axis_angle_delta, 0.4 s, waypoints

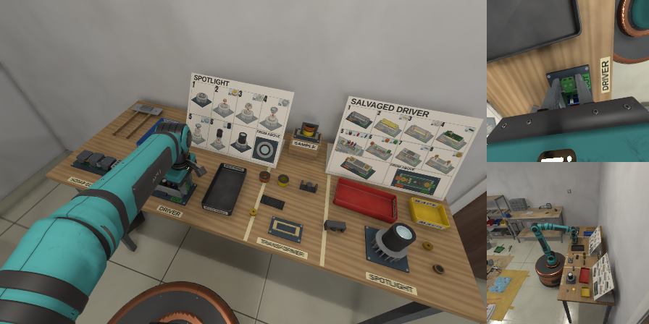R 421 234 48, 0 0 -100, -95 -32 0, 29. Base. Camera 158 -193 674, 56 40 -73, 60 -80 2

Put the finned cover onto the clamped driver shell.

position: 0.4 0.8 4.4
base: 0.0 0.0 0.0
